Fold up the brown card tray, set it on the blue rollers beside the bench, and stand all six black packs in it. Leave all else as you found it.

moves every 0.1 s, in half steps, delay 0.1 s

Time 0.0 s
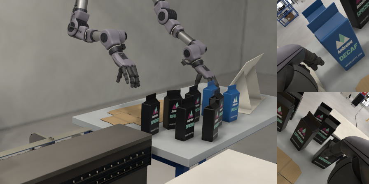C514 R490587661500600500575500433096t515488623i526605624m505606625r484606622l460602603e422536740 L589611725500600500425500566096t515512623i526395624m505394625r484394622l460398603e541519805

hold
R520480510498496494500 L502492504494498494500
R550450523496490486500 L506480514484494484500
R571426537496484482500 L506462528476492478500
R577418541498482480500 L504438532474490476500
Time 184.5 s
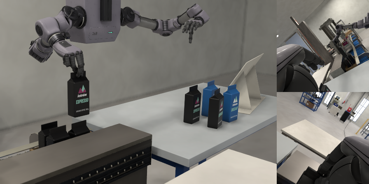C514 R442566600525597497574479437000t515540624i521553626m505552625r488543555l472540551e386556686 L572546798474582449538557573096t515512623i526394624m505394625r484394622l460398603e546542896

R480496490
R500500500
hold
R500504500
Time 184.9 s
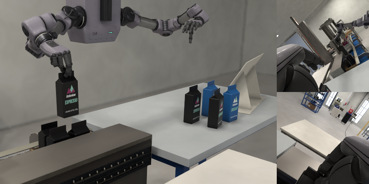C514 R435566597526597497575478438000t515540624i521553626m505552625r488543555l472540551e383552685 L573546798474582449538557573096t515512623i526394624m505394625r484394622l460398603e546542896

R500530500
R502564502
R502592502500498500500
R502602500
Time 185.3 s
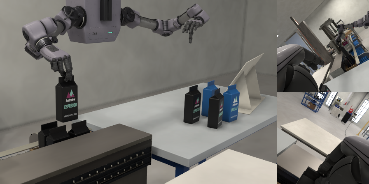C514 R435570597525597497575478438000t515540624i521553626m505552625r488543555l472540551e382554686 L572546797474582449538557573096t515512623i526394624m505394625r484394622l460398603e546543896

R500604500
R500606500
R500608500
R500602498
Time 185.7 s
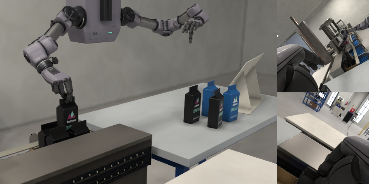C514 R435591597525597498576479439000t515540624i521553626m505552625r488543555l472540551e383561689 L572546798474582449538557573096t515512623i526394624m505394625r484394622l460398603e546542896

R500572500
R500540500
R498518498
R500508498
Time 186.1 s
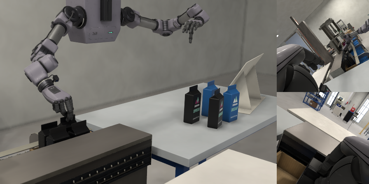C514 R435610597526597498576478439000t515540624i521553626m505552625r488543555l472540551e387566691 L572546798474582449538557573096t515512623i526394624m505394625r484394622l460398603e546542896

R500504498
R500502500t505527487i499482492m500487493
Rt502510497i499494498m500495498
Rt500499500i500501500m500501500
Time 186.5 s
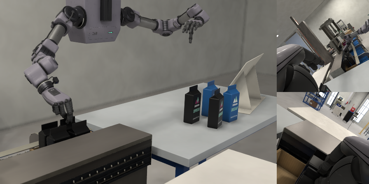C514 R435612597525597497576478439000t515540624i521553626m505552625r488543555l472540551e388566691 L572546797474582449538557573096t515512623i526394624m505394625r484394622l460398603e546542896

R500502500
Rt500500499
Rt500500499i500501500m500501500
Rt500498500i500503500m500503500
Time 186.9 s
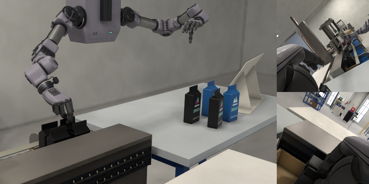C514 R435612597525597497576478439001t515538624i521555626m505554625r488543555l472540551e388566691 L572546797474582449538557573096t515512623i526394624m505394625r484394622l460398603e546543896

Rt500493500i501511500m500508499r500499503l500499502
Rt500491501i501509499m500509500r500499505l500499504
Rt500494500i501505499m500506500r500499505l500499505
Rt500498500r500499506l500499505
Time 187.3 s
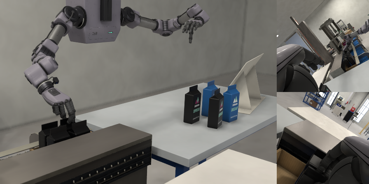C514 R435612597525597497576478439017t515531624i522564626m505562625r488542559l473539554e388566691 L572546798474582449538557573096t515512623i526394624m505394625r484394622l460398603e546543896

Rr500499505l500499504
Rr500499504l500499503
hold
Rr500500501
Rr500500501
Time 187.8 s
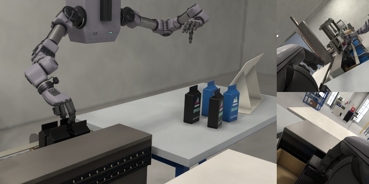C514 R435612597525597497576478439018t515530624i522564625m505563625r489540566l473538559e388566691 L572546798474582449538557573096t515512623i526394624m505394625r484394622l460398603e546543896

hold
R500496500t500497500i500502500m500503500
R500470500t500494500i501506500m500507500
R500440500t500494500
R500408500
R504390502i500502500
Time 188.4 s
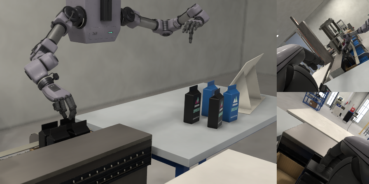C514 R435606597525597497576478439029t515525624i522569625m505569625r489540566l473538559e386565691 L572546798474582449538557573096t515512623i526394624m505394625r484394622l460398603e546542896

R528392516
R556410533
R585448551
R601478563500498500500
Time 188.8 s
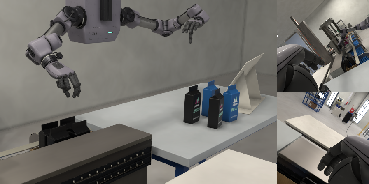C514 R441584600525597497576478439031t515524624i523571625m505570625r489540566l473538559e382561689 L572546797474582449538557573096t515512623i526394624m505394625r484394622l460398603e546543896

R607494564
R609496564502498500500
R609494564
R609494564500498500500
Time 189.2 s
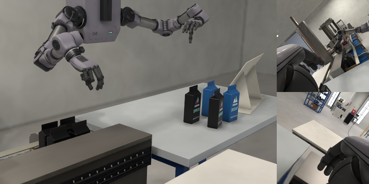C514 R462581613525597497576479439031t515524624i523571625m505570625r489540566l473538559e392570693 L572546798474582449538557573096t515512623i526394624m505394625r484394622l460398603e546543896

R607496562500496500500
R609496564
R611496564
R607496564500498500500
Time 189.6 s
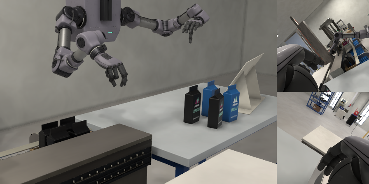C514 R485580627525597498577479440032t515524624i523571625m505570625r489540566l473538559e413579699 L572546797474582449538557573096t515512623i526394624m505394625r484394622l460398603e546543896

R609494564
R609494564500498500500
R607496562500498500500
R607496564
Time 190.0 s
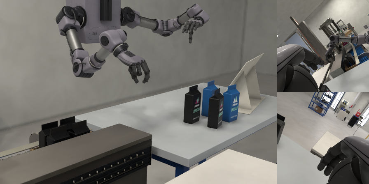C514 R508579640525597498578479441032t515524624i523571625m505570625r489540566l473538559e436581710 L572546798474582449538557573096t515512623i526394624m505394625r484394622l460398603e546543896

R611496566500498500500
R609494564500498500500
R609494564
R607496562500498500500
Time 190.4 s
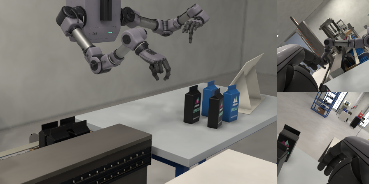C514 R531578654525597499579479442032t515524624i523571625m505570625r489540566l473538559e456577722 L572546798474582449538557573096t515512623i526394624m505394625r484394622l460398603e546543896

R609496564
R601494561
R565496541
hold
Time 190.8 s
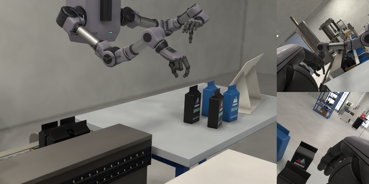C514 R553577667525597500579479443032t515524624i523571625m505570625r489540566l473538559e469568732 L572546798474582449538557573096t515512623i526394624m505394625r484394622l460398603e546543896

hold
R498500498
R504502500500498500500
R524514500
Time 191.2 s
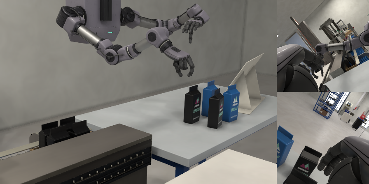C514 R556577669525597499579479443032t515524624i523571625m505570625r489540566l473538559e471567734 L572546797474582449538557573096t515512623i526394624m505394625r484394622l460398603e546543896

R542528499
R548538501
R542546501t500501500i500499500m500499500
R526556502t500504500i500495500m500495500
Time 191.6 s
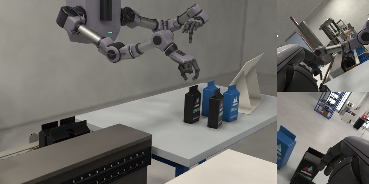C514 R563582669524597500580480444032t515524624i523571625m505570625r489540566l473538559e473563733 L572546797474582449538557573096t515512623i526394624m505394625r484394622l460398603e546542896

R510556502
R500538500i500495500m500496500
R500516500t500499500i500499500m500500501
Rt500507499i500496499m500497499r500500499
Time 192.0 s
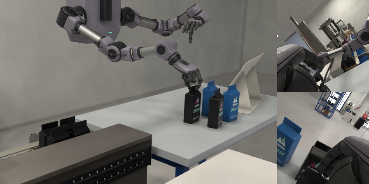C514 R566592669524597500580480444023t515527624i522566625m505565625r489540566l473538559e473563733 L572546798474582449538557573096t515512623i526394624m505394625r484394622l460398603e546543896

Rt500499500i500499500m500499500r500499500
Rt500502501i500496501m500495500r500500501
Rt500502501i500497501r500500501
Ri500495500m500495500
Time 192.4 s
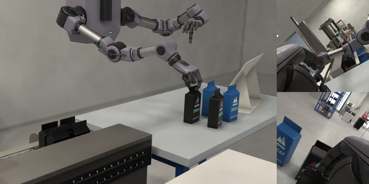C514 R566592669525597500580479444019t515529624i522563625m505563625r489540566l473538559e473563733 L572546798474582449538557573096t515512623i526394624m505394625r484394622l460398603e546543896

Rt500505500i499493499m500495500
Rt500505500i499494500m500495500
Rt500505500i499495500m500495500
Rt500505500i499494500m500494500
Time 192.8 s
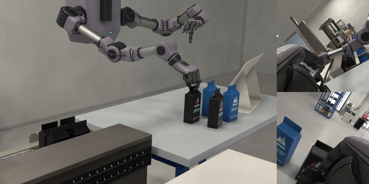C514 R566592669525597500580479444007t515534625i521556626m505557626r489540567l473538559e473563733 L572546798474582449538557573096t515512623i526394624m505394625r484394622l460398603e546543896

Rt500505500i500499500
Rt500503500i500498499m500499500
Rt501516494i499490496m500493496r500500498l500500499
Rt503529486i499482492m500486491r500500497l500500497
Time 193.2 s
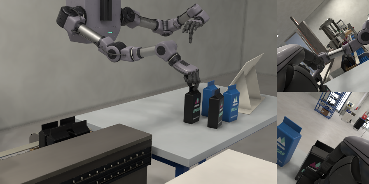C514 R566592669525597499580479444001t515537625i521554626m505553626r489540567l473538559e473563733 L572546797474582449538557573096t515512623i526394624m505394625r484394622l460398603e546542896

Rt505537479i498478489m500482488r500500497
Rt505535480i498478489r500500497l500500498
Rt506535480i498477489m500481489r500500497l500500498
Rr500500497l500500498
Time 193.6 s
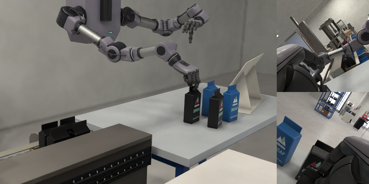C514 R566592669525597500580479444000t515540624i521553626m505552625r489540563l473538556e473563733 L572546798474582449538557573096t515512623i526394624m505394625r484394622l460398603e546543896

R500496500r500500497l500500498
R498488500
R500472500r500501497l500501498
R502444498
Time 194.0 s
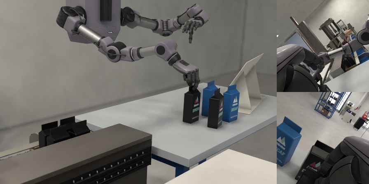C514 R566591669525597500580479444000t515540624i521552626m505551625r489540559l473538554e473563733 L572546798474582449538557573096t515512623i526394624m505394625r484394622l460398603e546543896

R502420498
R500410498500498500500r500501499l500501499
R500414500
R500446500
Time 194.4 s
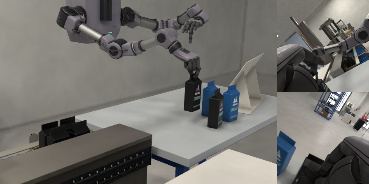C514 R566576669525597500580479444000t515540624i521552626m505551625r488541557l472539552e475558732 L572546798474582449538557573096t515512623i526394624m505394625r484394622l460398603e546542896

R500480500r500501499l500501499
hold
hold
R460496473500502500500
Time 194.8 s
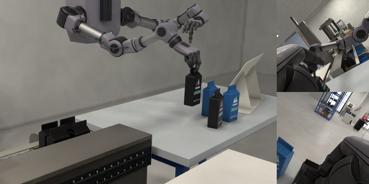C514 R566571669525597500580479444000t515540624i521552626m505551625r488543556l472540551e476555731 L572546798474582449538557573096t515512623i526394624m505394625r484394622l460398603e546543896

R419494447
R395494432500502500500
R397494434500502500500
R397494434
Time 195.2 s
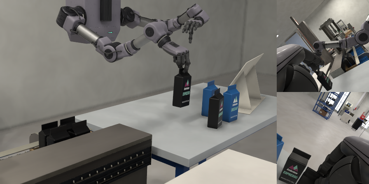C514 R550570659525597499579479443000t515540624i521552626m505551625r488543556l472540551e470562726 L572546797474582449538557573096t515512623i526394624m505394625r484394622l460398603e546542896

R397494436500502500500
R397494434
R399492433500502500500
R399494433502504502500
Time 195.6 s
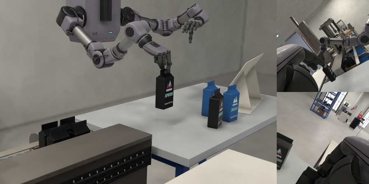C514 R529569645526597499579478442000t515540624i521552626m505551625r488543556l472540551e457569716 L572546798474582449538557573096t515512623i526394624m505394625r484394622l460398603e546542896

R401492435
R399494435500502500500
R399492435500502500500
R397494436500502500500
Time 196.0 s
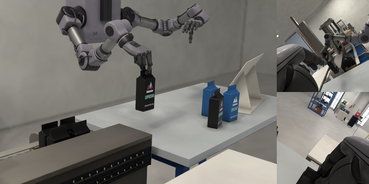C514 R508568632525597498578479440000t515540624i521552626m505551625r488543556l472540551e442571704 L572546798474582449538557573096t515512623i526394624m505394625r484394622l460398603e546542896

R399492435500502500500
R397494436500502500500
R399492435500504500500
R401494437
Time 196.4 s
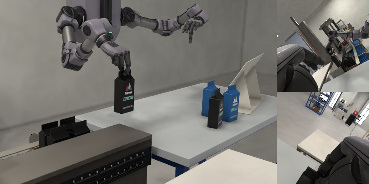C514 R486567619525597498577479439000t515540624i521552626m505551625r488543556l472540551e423569694 L572546798474582449538557573096t515512623i526394624m505394625r484394622l460398603e546542896

R401494435
R401494435500502500500
R405492439500504498500
R439494461
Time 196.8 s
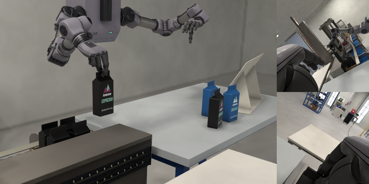C514 R468566607525597498576479438000t515540624i521552626m505551625r488543556l472540551e408562687 L572546798474582449538557573096t515512623i526394624m505394625r484394622l460398603e546542896

R478496486
hold
hold
hold
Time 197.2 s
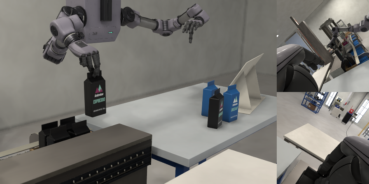C514 R461566602526597498575479437000t515540624i521552626m505551625r488543556l472540551e403559685 L573546798474582449538557573096t515512623i526394624m505394625r484394622l460398603e546542896

hold
R502532502500498500500
R502566504
R500594504500498500500
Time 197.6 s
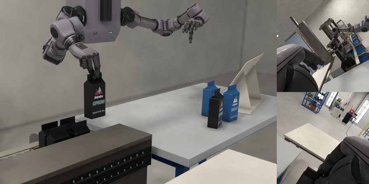C514 R461570602526597498575479438000t515540624i521552626m505551625r488543556l472540551e402560686 L572546797474582449538557573096t515512623i526394624m505394625r484394622l460398603e546542896

R500600502
R500604500
R500608500
R500604500
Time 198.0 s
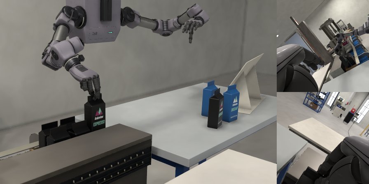C514 R461592603526597498576479438000t515540624i521552626m505551625r488543556l472540551e400567690 L572546798474582449538557573096t515512623i526394624m505394625r484394622l460398603e546543896

R500600500
R502572500
R500538500
R500518498
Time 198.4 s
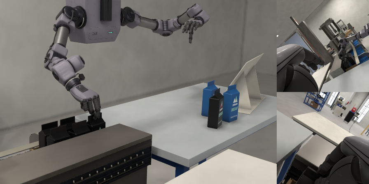C514 R461609603526597498576479438000t515540624i521552626m505551625r488543556l472540551e402572693 L572546798474582449538557573096t515512623i526394624m505394625r484394622l460398603e546543896

R500510498
hold
R500502500t505528487i499482492m500486491
Rt502510497i499494498m500495498
Rt500499500i500501500m500501500
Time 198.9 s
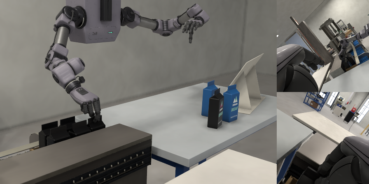C514 R461612603526597498576478438000t515540624i521553626m505551625r488543556l472540551e403573694 L572546797474582449538557573096t515512623i526394624m505394625r484394622l460398603e546542896

hold
hold
Rt500500499i500500499m500500499
Rt500498500i500502500m500502500
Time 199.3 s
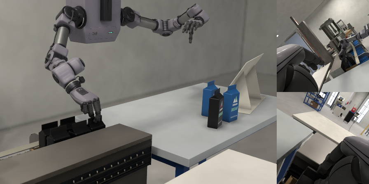C514 R461612603526597498576478438001t515538624i521555626m505553626r488543556l472540551e403573694 L572546797474582449538557573096t515512623i526394624m505394625r484394622l460398603e546543896

Rt500493500i501510500m500508499r500499503l500499502
Rt500490500i501513499m500512499r500498506l500499504
Rt500494500i501507499m500508500r500497507l500499504
Rt500498500i500501499r500499506l500499505
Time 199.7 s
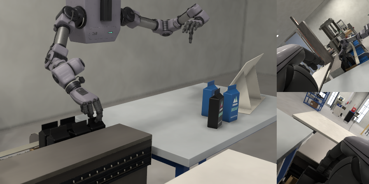C514 R461612603526597498576479438019t515530624i522565625m505563625r489541560l473539554e403573694 L572546798474582449538557573096t515512623i526394624m505394625r484394622l460398603e546543896

Rt500501500i500498500m500499500r500500504l500499504
Rm500499500l500499504
hold
Rr500500501
hold
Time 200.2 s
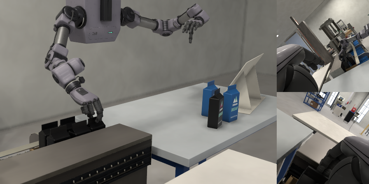C514 R461612603526597498576478438018t515530624i522564625m505563625r489540566l473538559e403573694 L572546798474582449538557573096t515512623i526394624m505394625r484394622l460398603e546543896

hold
R500470500t500496500i500504500m500504500
R500438500t500493500i501507500m500507500
R500404498
R504390502
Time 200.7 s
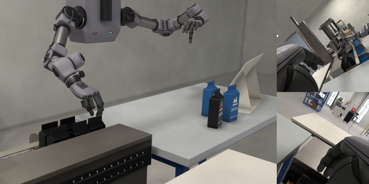C514 R461606603526597498576478438025t515527624i522567625m505567625r489540566l473538560e401572693 L572546798474582449538557573096t515512623i526394624m505394625r484394622l460398603e546542896

R526392518500496500500
R553408537500494500500
R581444557500490500500
R597476569500488500500
